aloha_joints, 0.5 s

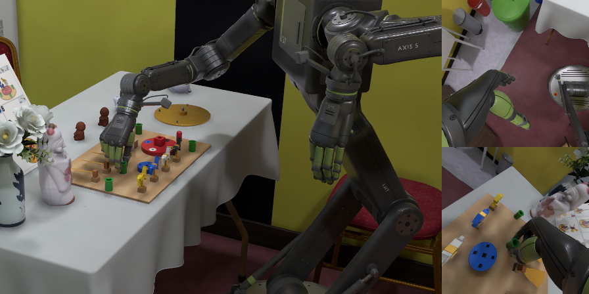R joints 33 27 -46 83 55 -56 -24, 506 -101 768, 0 0 -100, 58 81 0, 6, tips 15 31 124, 16 61 125, 6 44 68, -10 40 60, -21 40 54. L joints 65 132 -69 136 101 -78 41, 142 431 1029, -47 -32 -82, -68 -47 57, 96, tips 15 12 123, 21 -106 124, 4 -106 125, -13 -107 122, -28 -104 102. Torso joints 450. Base. Camera 726 1685 1635, -24 -88 -41, -97 24 6
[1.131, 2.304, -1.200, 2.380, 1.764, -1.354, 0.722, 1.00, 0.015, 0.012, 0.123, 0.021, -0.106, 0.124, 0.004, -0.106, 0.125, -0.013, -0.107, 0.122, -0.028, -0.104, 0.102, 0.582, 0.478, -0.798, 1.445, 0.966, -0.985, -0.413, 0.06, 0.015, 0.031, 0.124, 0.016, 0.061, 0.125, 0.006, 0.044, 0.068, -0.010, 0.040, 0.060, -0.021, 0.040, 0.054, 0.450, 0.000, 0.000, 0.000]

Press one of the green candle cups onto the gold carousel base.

[1.131, 2.304, -1.200, 2.380, 1.764, -1.354, 0.722, 1.00, 0.015, 0.012, 0.123, 0.021, -0.106, 0.124, 0.004, -0.106, 0.125, -0.013, -0.107, 0.122, -0.028, -0.104, 0.102, 0.604, 0.497, -0.788, 1.508, 0.968, -1.039, -0.368, 0.00, 0.017, 0.050, 0.118, 0.019, 0.042, 0.119, 0.006, 0.044, 0.063, -0.010, 0.040, 0.058, -0.021, 0.041, 0.051, 0.450, 0.000, 0.000, 0.000]
